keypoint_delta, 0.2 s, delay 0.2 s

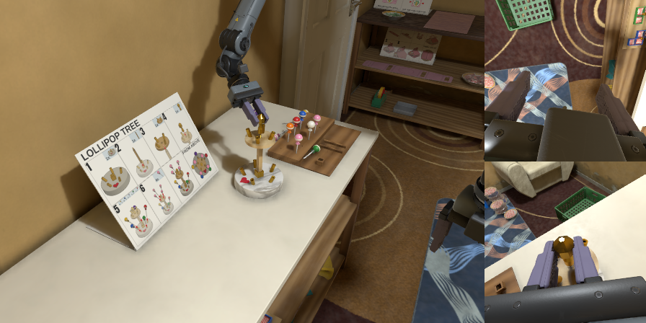R 56 575 1045, 45 50 -74, -85 0 -52, 25. L 376 506 445, 0 100 0, -68 0 73, 94. Base. Camera 814, 0 57 82, 100 -1 0

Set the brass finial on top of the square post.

R500510500479500488521501514 B500500500
